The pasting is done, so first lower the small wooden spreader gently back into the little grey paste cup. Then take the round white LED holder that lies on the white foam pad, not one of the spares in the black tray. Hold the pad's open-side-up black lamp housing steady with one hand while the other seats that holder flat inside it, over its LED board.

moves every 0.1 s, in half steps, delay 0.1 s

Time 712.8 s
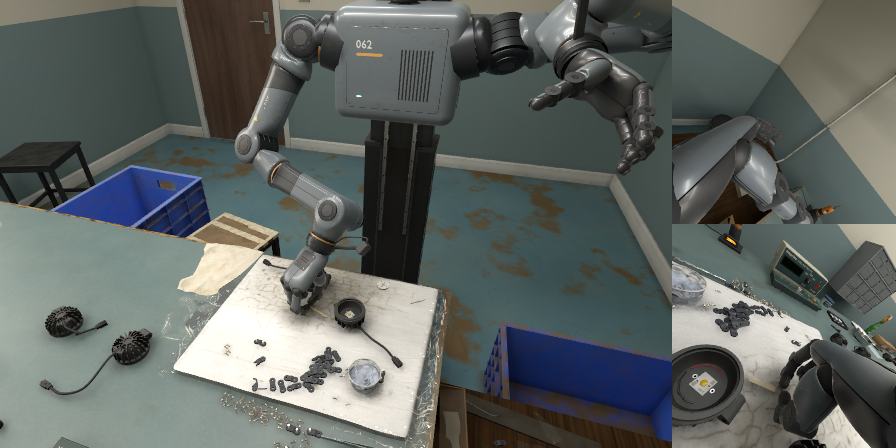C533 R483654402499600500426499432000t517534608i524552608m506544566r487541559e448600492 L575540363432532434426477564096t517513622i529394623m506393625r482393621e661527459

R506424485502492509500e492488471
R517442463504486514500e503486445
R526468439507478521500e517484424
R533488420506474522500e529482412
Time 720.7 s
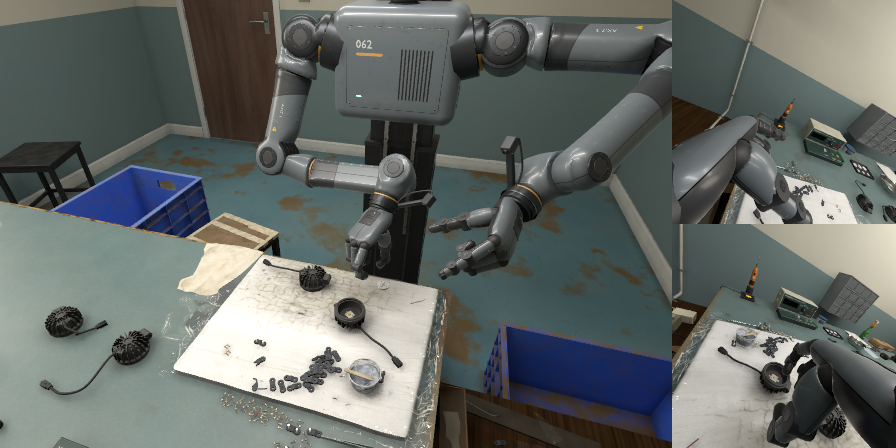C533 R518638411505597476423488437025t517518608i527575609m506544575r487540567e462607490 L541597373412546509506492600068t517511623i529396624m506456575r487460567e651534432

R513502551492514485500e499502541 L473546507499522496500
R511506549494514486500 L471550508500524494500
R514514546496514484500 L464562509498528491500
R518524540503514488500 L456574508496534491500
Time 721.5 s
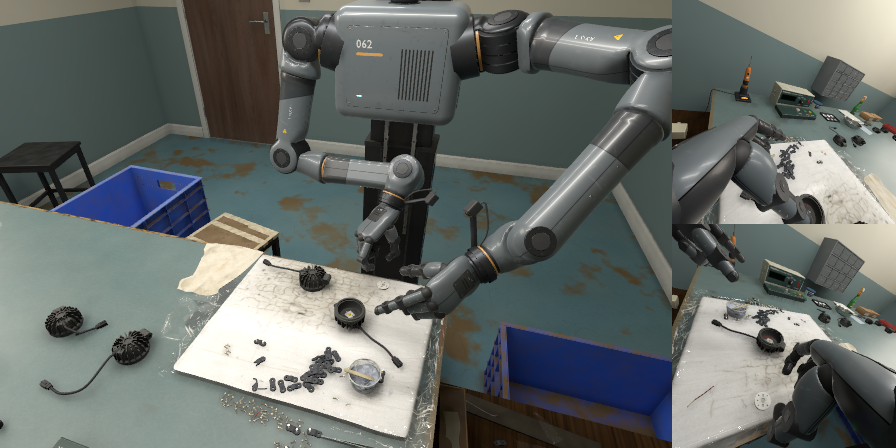C533 R525649424506599486414498449025t517518608i527575609m506544575r487540567e472610497 L525625378430555545550493586068t517511623i529396624m506456575r487460567e622534404

R509538482524500511500 L459566520496532491500
R505526489516500509500 L461566527498528491500e419526471
R502512494509500505500e511498484 L468554526498522493500e433526481
L478536519497516495500
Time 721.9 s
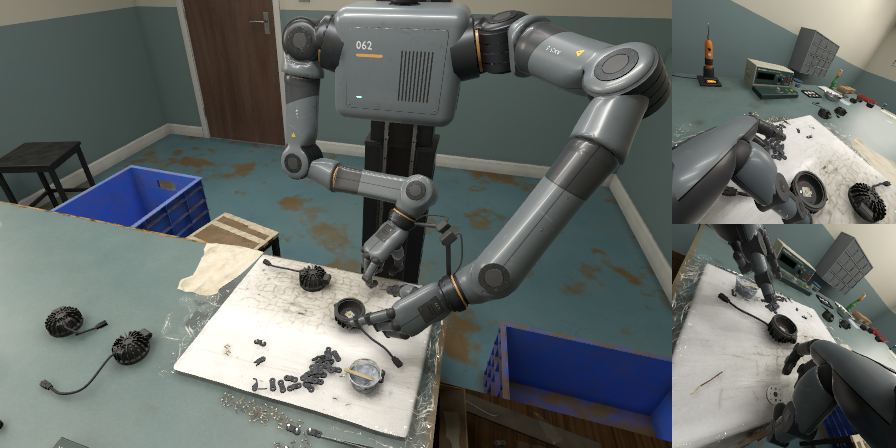C533 R526655421500600500414500449025t517518608i527575609m506544575r487540567e478610491 L517639383444559558567491574068t517511623i529396624m506456575r487460567e604539397

L489518509499508498500
R501500502
hold
hold
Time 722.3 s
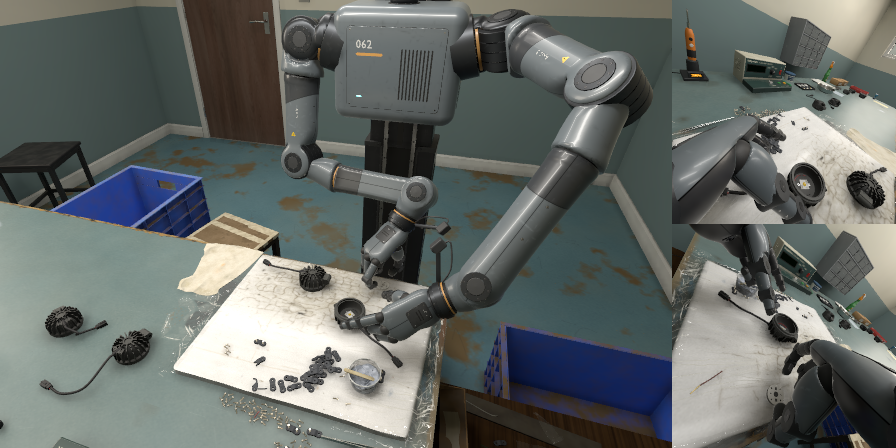C533 R526655422500600500414500449025t517518608i527575609m506544575r487540567e478610491 L516641384447560559569491572068t517511623i529396624m506456575r487460567e601540397

hold
hold
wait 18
R500502500
R501506498500498500500
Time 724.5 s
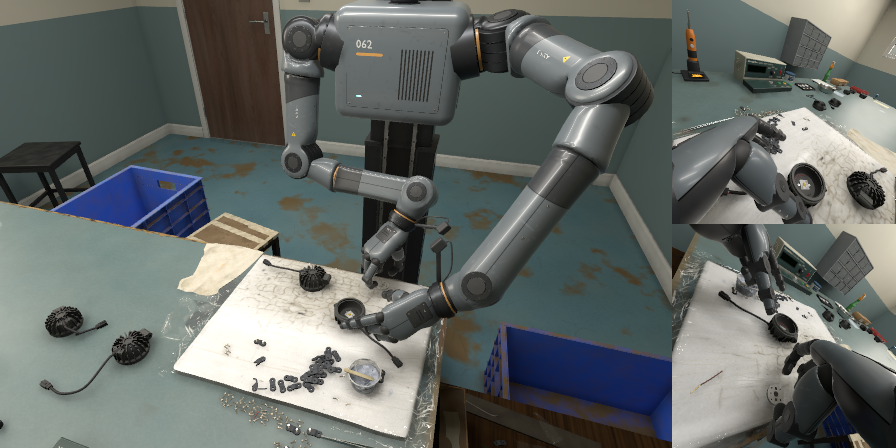C533 R526655422500600500414500449025t517518608i527575609m506544575r487540567e478610491 L516641384447560559569491572068t517511623i529396624m506456575r487460567e601540397

R501510498
R501510498500498500500
R502510501
R500510500500498500500
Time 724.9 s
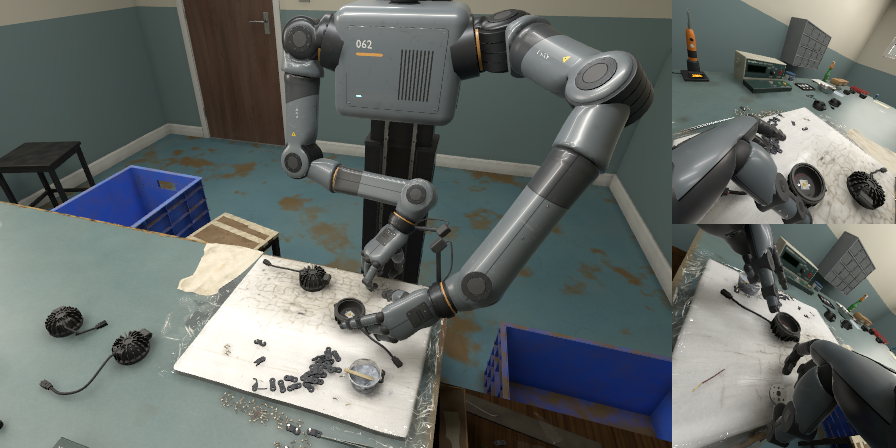C533 R526657421500600500415500448025t517518608i527575609m506544575r487540567e478610491 L516641384447560559569491572068t517511623i529396624m506456575r487460567e601540397

R500508500
R500508500
R500508500
R500508500
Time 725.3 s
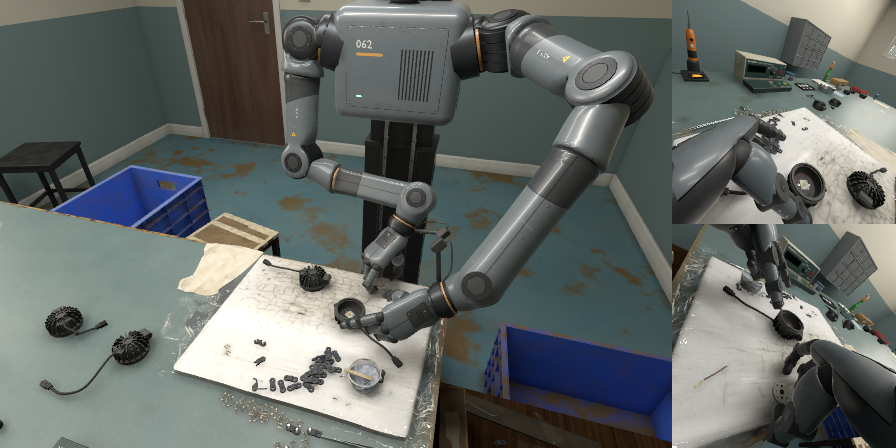C533 R526659421500600500415500447025t517518608i527575609m506544575r487540567e478610491 L516641384447560559569491572068t517511623i529396624m506456575r487460567e601540397

R500508500
R500500500
hold
hold
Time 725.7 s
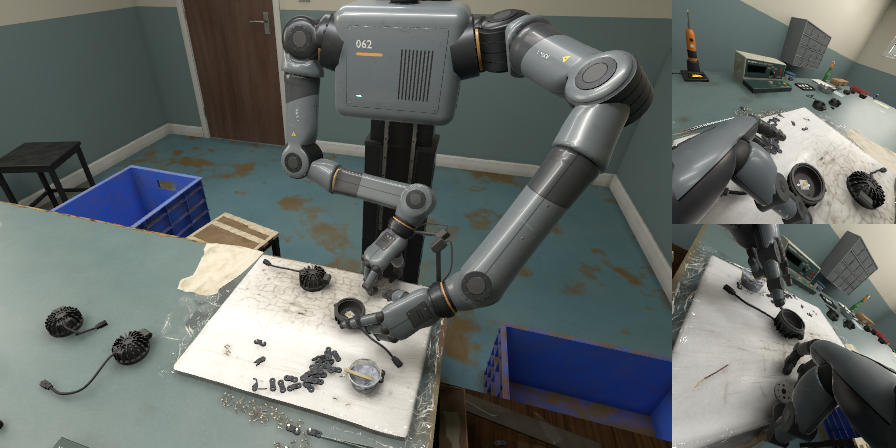C533 R526660421500600500415500447025t517518607i527575609m506544575r487540567e478610491 L516641384447560559569491572068t517511623i529396624m506456575r487460567e601540397

hold
hold
hold
Ri500501500
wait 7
Rt500505500i500495500
hold
hold
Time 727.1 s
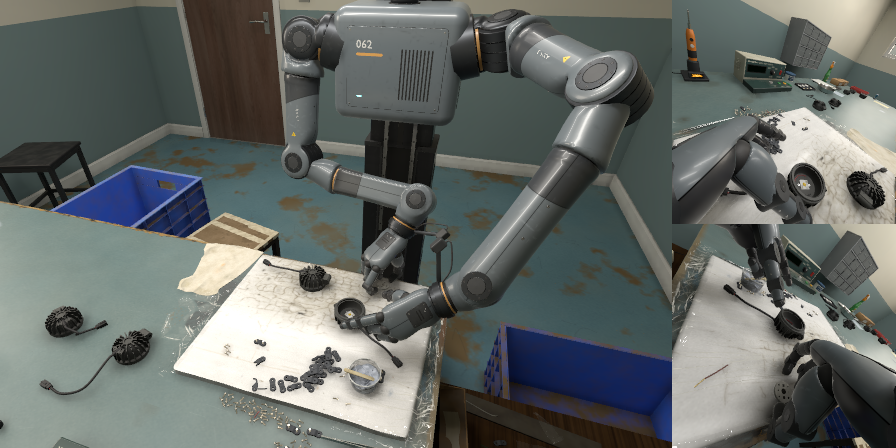C533 R526660421500600500415500447021t517521608i526572609m506544575r487540567e478610491 L516641384447560559569491572068t517511623i529396624m506456575r487460567e601540397

Ri500495500
Rt500501500i500495500
Rt500502500i500495500
Rt500503500i500495500
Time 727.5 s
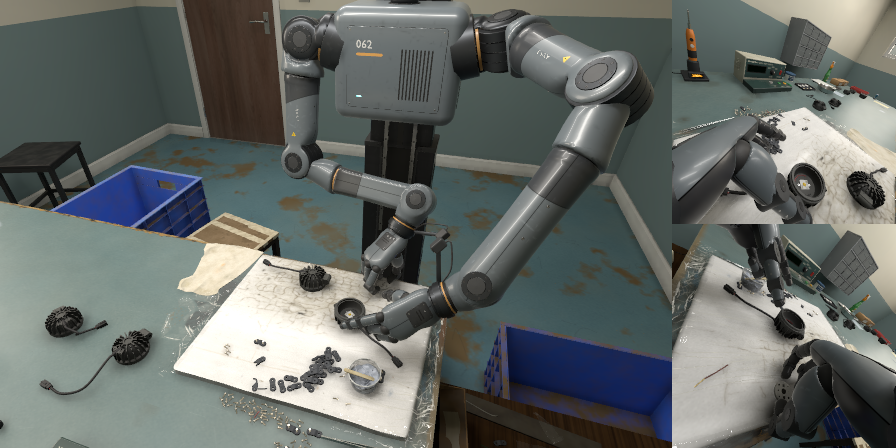C533 R526660421500600500415500447015t518523608i526566609m506544575r487540567e478610491 L516641384447560559569491572068t517511623i529396624m506456575r487460567e601540397

Rt500503500i500495500
Rt500503500i500495500
Rt500499500i500499500
Rt500502499i500498498m500500499r500500498
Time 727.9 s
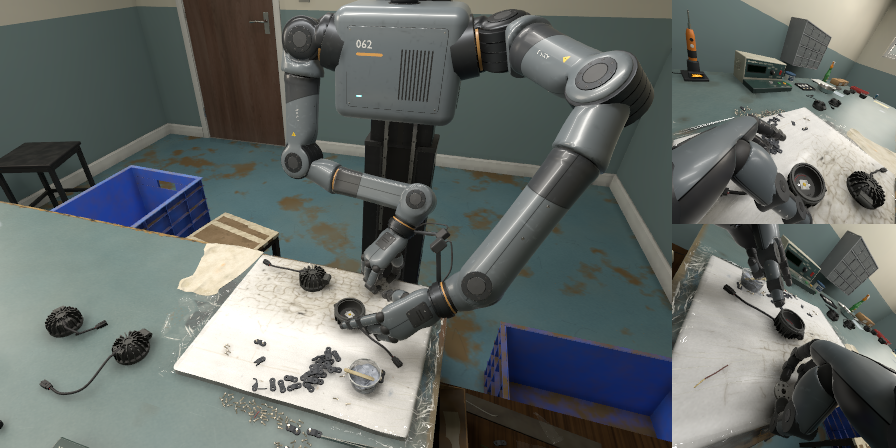C533 R526660421500600500415500447012t517525608i525563609m506544575r487540567e478610491 L516641384447560559569491572068t517511623i529396624m506456575r487460567e601540397

Rt501503499i500497498m500500497r500500497
R502502501t501505498i500496498
R500504500t500504499m500500497r500500497
Rm500500497r500500497
Rm500500497
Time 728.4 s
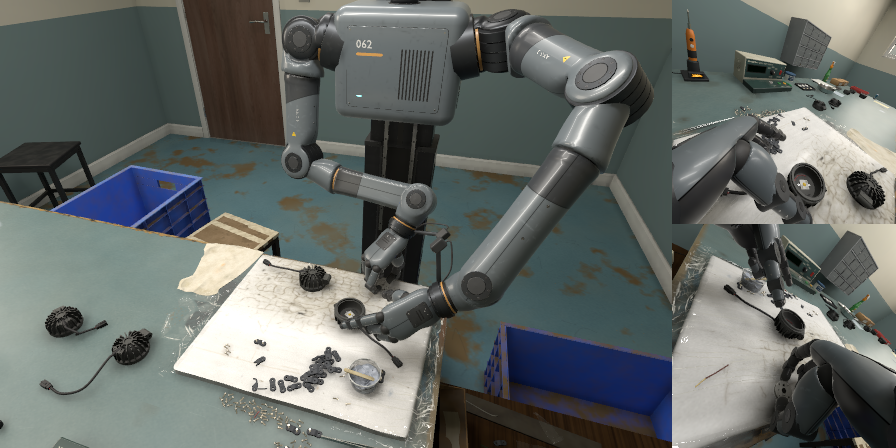C533 R526660421500600500415500447011t517526608i526564609m506544571r487540563e478610491 L516641384447560559569491572068t517511623i529396624m506456575r487460567e601540397

R499502502m500500497r500500497
hold
Rm500500497r500501498
hold
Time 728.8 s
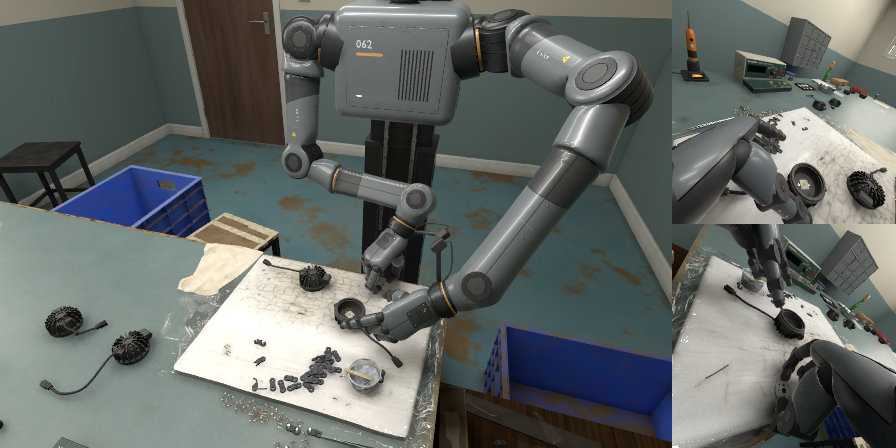C533 R526660421500600500415500447011t517526608i526564609m506544568r487541560e478610491 L516641384447560559569491572068t517511623i529396624m506456575r487460567e601540397

hold
Rt501503499m500501499r500501499
hold
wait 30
R500494500i499494498 L492512512t500493501i500505501
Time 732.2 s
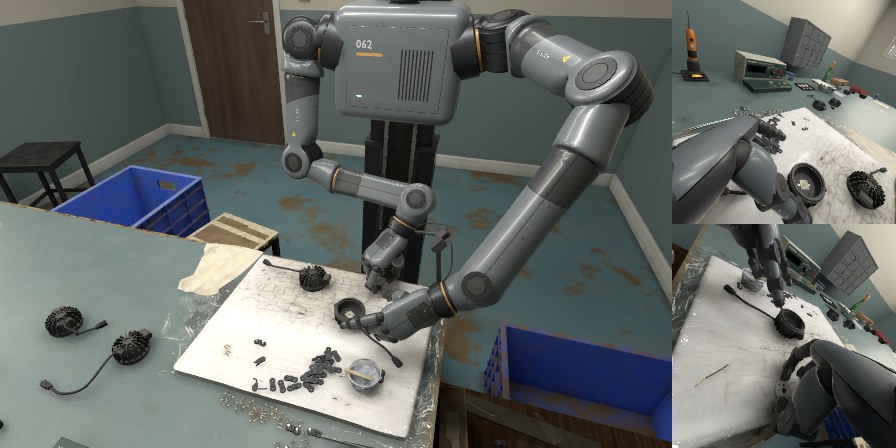C533 R526660421500600500415500447012t517526608i526564609m506545565r487542558e478610491 L516641384447560559569491572068t517511623i529396624m506456575r487460567e601540397

R500482500m500500499r500500499 L483526522t500491501i499507501
R500462500500498500500 L479534531
R498448499500494500500t502504498 L478536533t500495500i500504500
R492436492500490500500 L480530528t500495500i500504500
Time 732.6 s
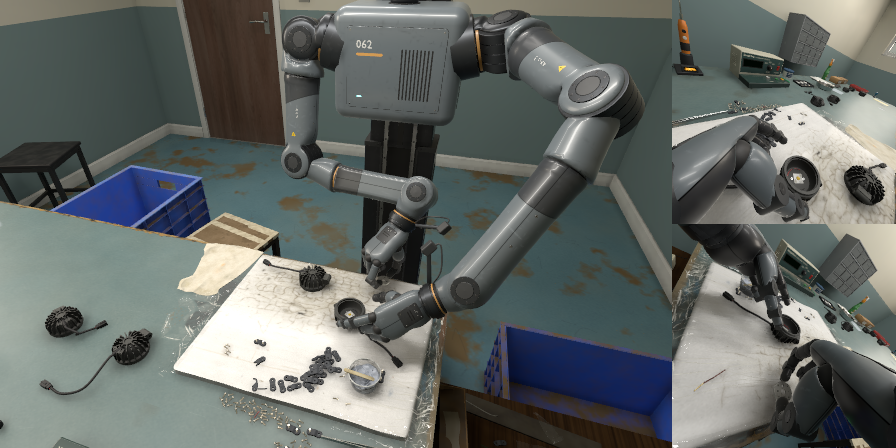C533 R526652421500600500416500445012t517526608i525564610m506545564r487542557e477610491 L512648390447560559569491572055t517502624i528404625m506456575r487460567e599547397

R483434479500486500500t501503498i499495498e474492480 L486526521t500495500i500504500
R465456455500478500500t501501498i500496498m500500501r500500501e456486471 L490522514t500495500i500504500
R448480433500470500500m500499503r500499502e440482469 L491520510t500495500i500504500
R439494423500466500500t500501499r500499503e433478471 L494512507t500495500i500504500
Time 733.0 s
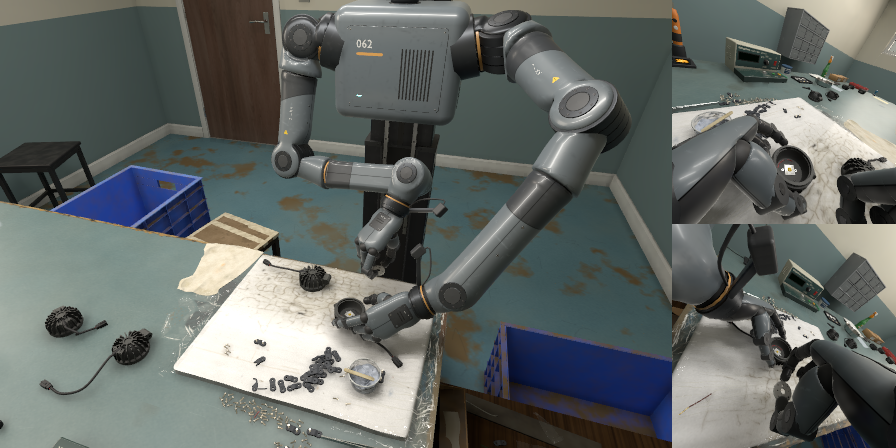C533 R519643412500600500426500432012t518526608i525564610m506545565r487542558e468607486 L509653393447560559569491572047t517496624i528409625m506456575r487460567e598552398

R437500420500466500500m500499503e437474474 Lt500495500i500504500
R448504433498472499500e449476482 Lt500496500i500504500
R462508452498478499500t500503499e462482487 Lt500496500i500504500
R476518468500486500500i500495498m500501499r500500499e475488493 Li500504500
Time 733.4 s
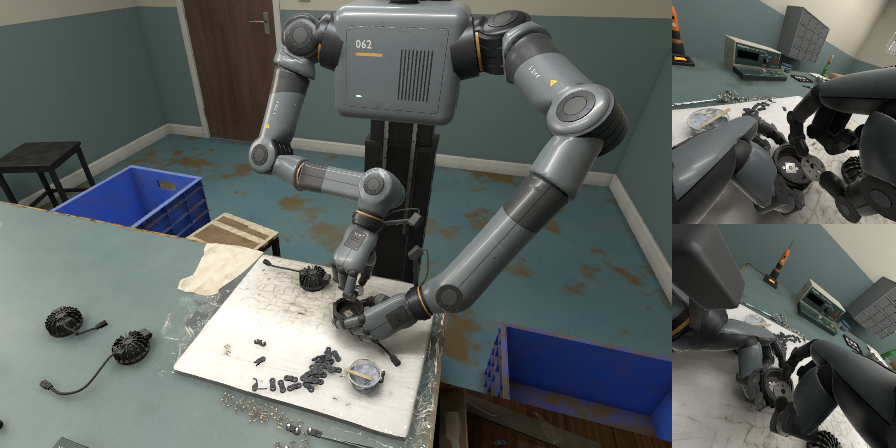C533 R508643398500600500442500418011t518526608i525563609m506544568r487541560e457602481 L509653394447560559569491572040t517491624i527413625m506456575r487460567e598552398

R481524478500492500500t501504498m500501498r500501498 Lt499500500i500501500
R491516487498496499500t501502498i500496498 L500500500t500496500i500504500m500500498r500499498
R497506497r500501500 Lt500493500i499507500m500500497r500500497
Rt501501499m500500501r500499501 Lm500500497r500500497
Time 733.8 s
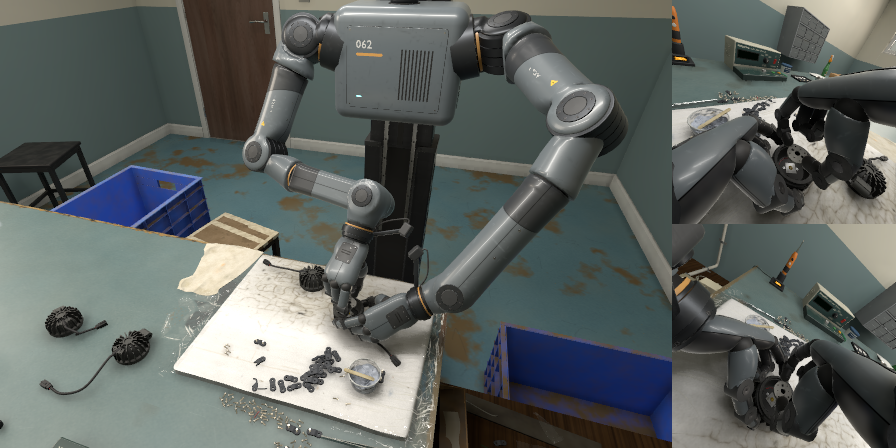C533 R505647395500600500446500416012t518526608i525564610m506545566r487542559e455601481 L509653394447560559569491572039t517491624i527414625m506456573r487460566e598552398

Rt500501499r500499502 Lt500492500i499507500m500500497r500500497
R500502500m500499502 Lt501493500m500500497r500500497
R498508501500504500500 Lm500500497r500500497
R497514503500508500500 Lm500500497r500500497
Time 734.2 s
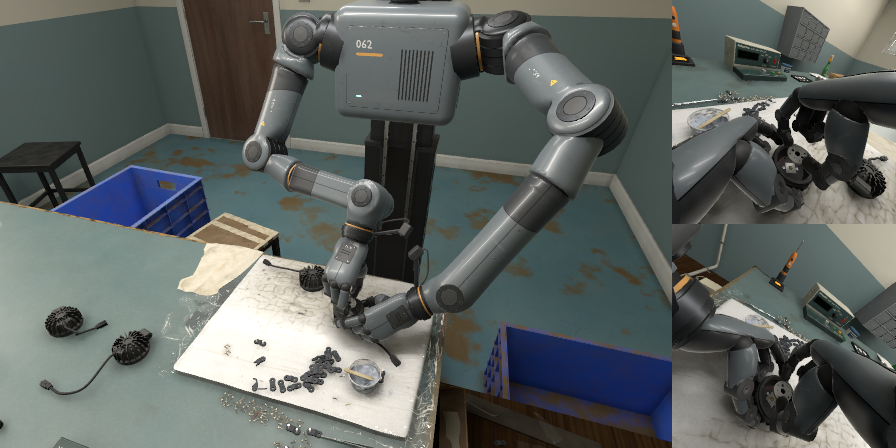C533 R505648395500600500445500417011t518526608i525564609m506544568r487541560e456601481 L509653394447560559569491572039t517490624i527414625m506456570r487460562e598552398

R497512503500508500500
R499510502 Lm500500497r500500497
R499508502
R499508502 Lm500500497r500499498
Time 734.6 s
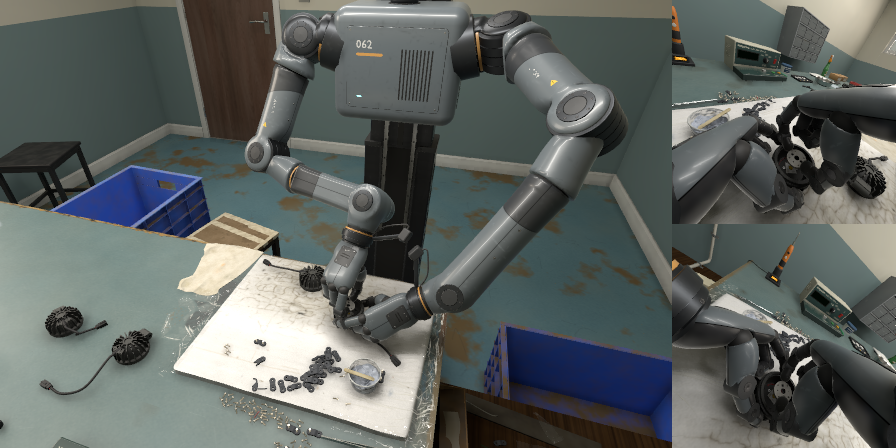C533 R505650395500600500442500419011t518526608i525564609m506544568r487541561e457602482 L509653394447560559569491572039t517490624i527414625m506456566r487460559e598552398

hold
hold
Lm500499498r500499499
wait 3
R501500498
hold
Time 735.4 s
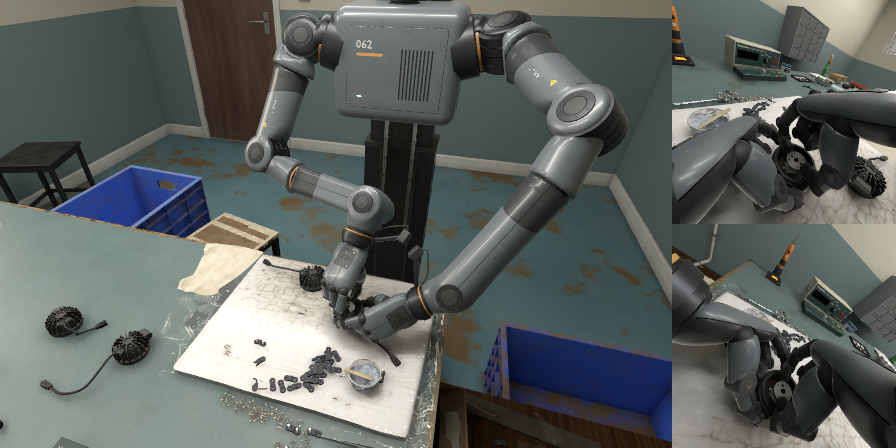C533 R505651395500600500442500419011t518526608i525564609m506544568r487541561e457602482 L509653394447560559569491572039t517490624i527414625m506455563r487458557e598552398

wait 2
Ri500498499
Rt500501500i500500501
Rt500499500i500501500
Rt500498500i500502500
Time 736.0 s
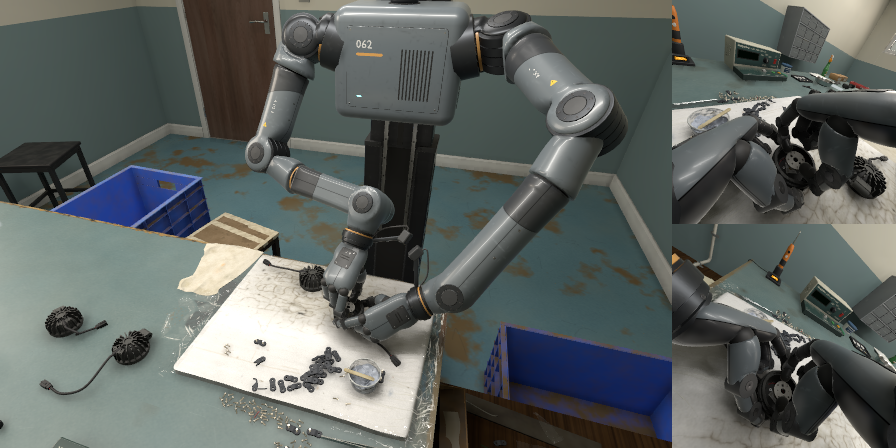C533 R505651395500600500442500419011t518526608i525564610m506544568r487541561e457602482 L509653394447560559569491572039t517490624i527414625m506455563r487458557e598552398

Rt500497500i500503500
Rt500496500i500504500
Rt500498500i500505500
Rt500498500i500505500
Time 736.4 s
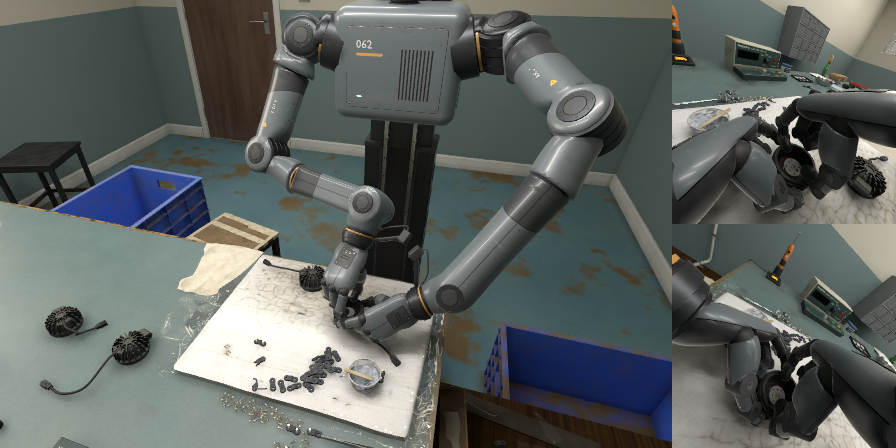C533 R505650395500600500442500419016t518523608i526566609m506544568r487541561e457602482 L509653394447560559569491572039t517490624i527414625m506455563r487458557e598552398

Ri500505500
Ri500505501
Ri500505501
R498500499t500498501
R498494499i500505502
R500486500 Lr500499499
R499482502495500503500t500500501i500504501
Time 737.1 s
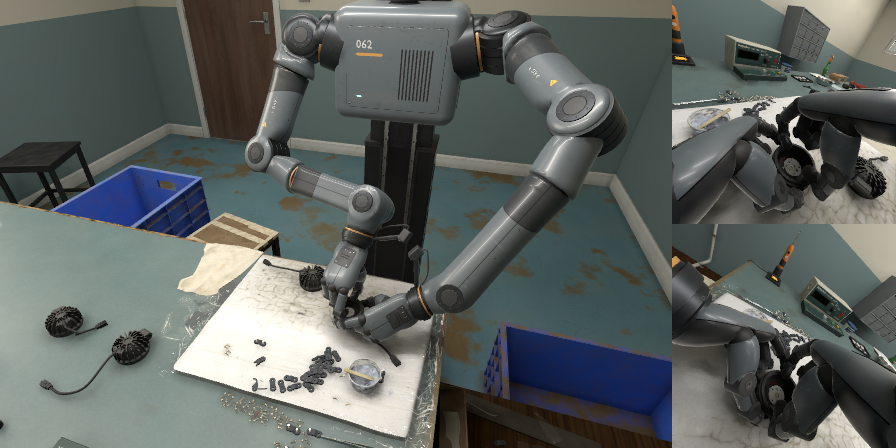C533 R505649395500600500442500419020t518521608i526571610m506544568r487541561e457602482 L509653394447560559569491572039t517490624i527414625m506455563r487458557e598552398

R501488504487500509500t500501500
R502494507482500514500t500502499i500499499m500500502r500499502 Lt500493500
R504494507479500517500i500498499m500500504r500499504
R504494507477500516500m500500505r500499505
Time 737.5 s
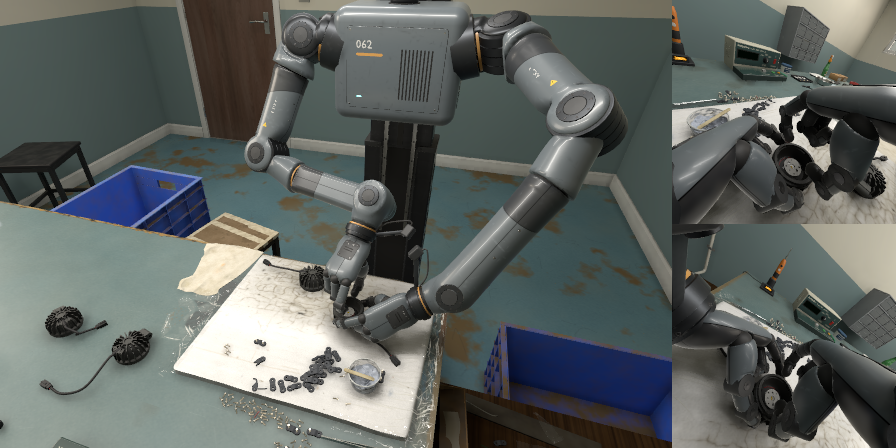C533 R505647396491599487443485420019t518522608i526571609m506543570r487540562e456602483 L509653394447560559569491572039t517490624i527414625m506455563r486457556e598552398

R504494507477500516500e498498501
R502496507480500513500i500499500m500500503r500500502
R503496505485500508500
R501498504492500506500r500500501
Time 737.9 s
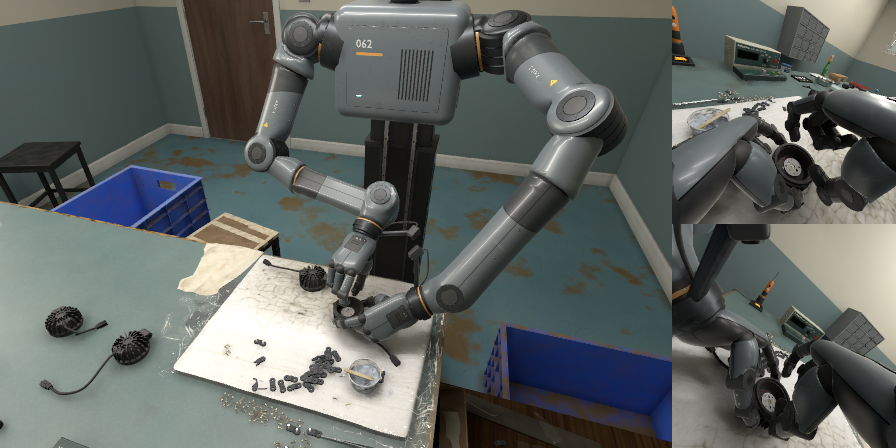C533 R505646397482595473445468423017t518523608i526570609m506543575r487540566e456602484 L509653394447560559569491572039t517490624i527414625m506455563r486457556e598552398

hold
hold
hold
Rt512505503i501508503m500501506r500500501
Rt535524501i503530509m500511530r500499515
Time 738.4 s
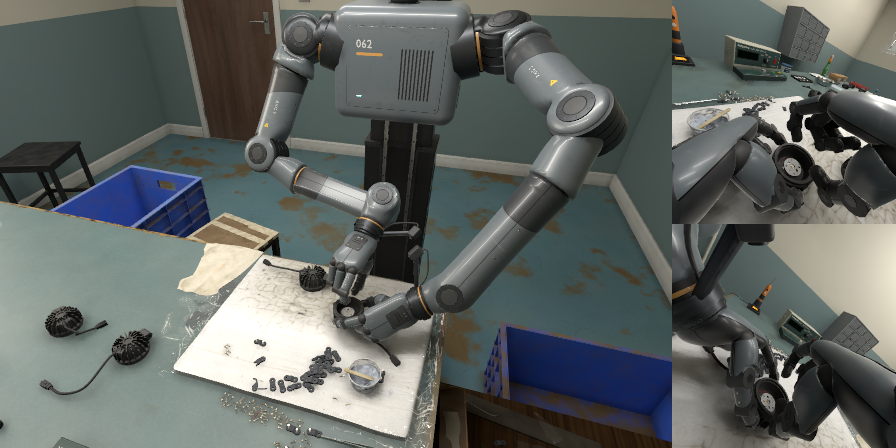C533 R505645397480594472445466424017t520524608i526571610m506543576r487540567e456602484 L509653394447560559569491572039t517490624i527414625m506455563r486457556e598552398

Rt547544490i505555501m500553549r499526546
Rt538559474i506558488m500596528r494576546
Rt508560465i504539483m500597496r492597518
Rt488543473i502515489m500561477r492581484
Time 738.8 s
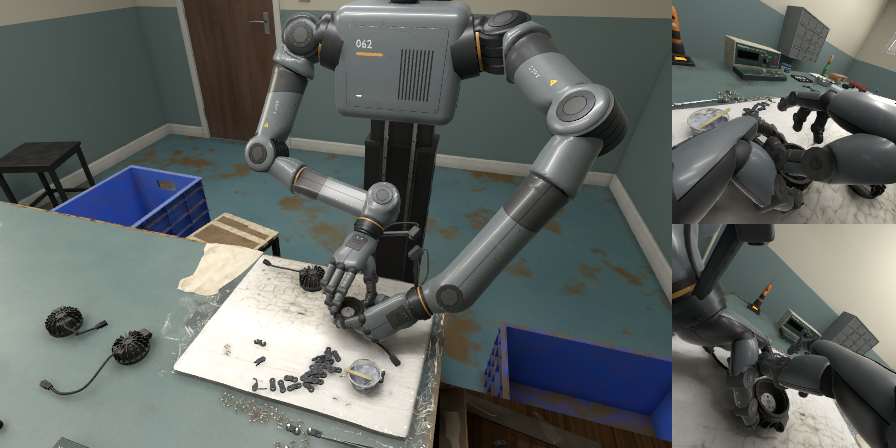C533 R505645397481594472445466424034t572582588i532634605m506630619r482605620e456602484 L509653394447560559569491572039t517490624i527414625m506455563r486457556e598552398

Rt489519488i501507493m500512492r497531485
Rt496500501i499493507m500493505r499507494
Rt498485510i496464523m500455520r502476515
Rt490471513i493430527m500415500r506433513
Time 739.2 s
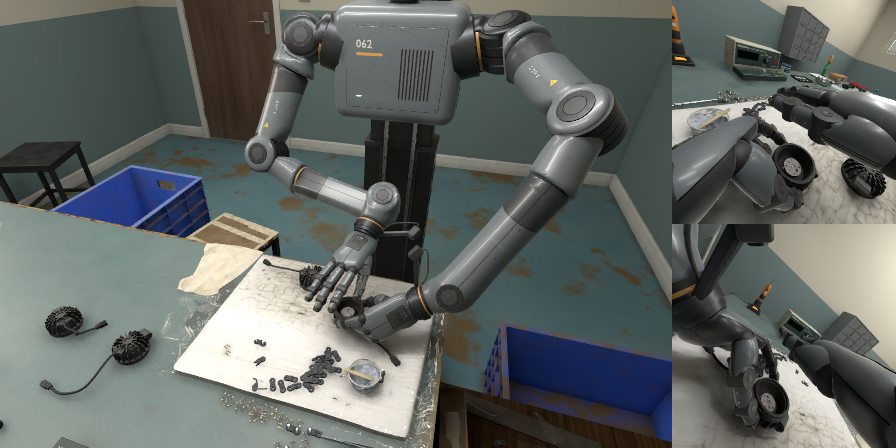C533 R505645397481594472445466424018t561597579i532629611m506634616r479634606e456602484 L509653394447560559569491572039t517490624i527414625m506455563r486457556e598552398

Rt477460508i492421514m500410465r508408480
Rt468457498i495445501m500442455r506428454
Rt473469494i498474496r502468453
Rt484483494
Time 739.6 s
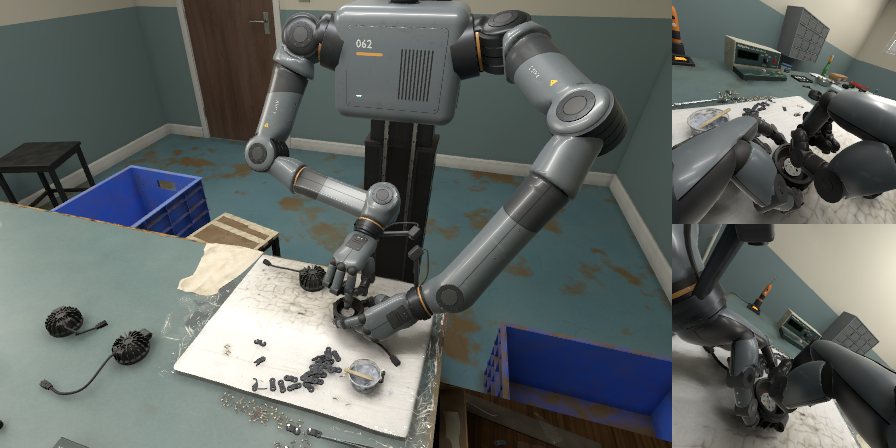C533 R505645397481594472445466423000t534550587i524550624m506545582r487541575e456602484 L509653394447560559569491572039t517490624i527414625m506455563r486457556e598552398

Rt491497494i500498500m500499494r500500492
R500502500t497498497i500496499m500500495r500500497
R500504500i500496499m500500496
R500508500i500499500
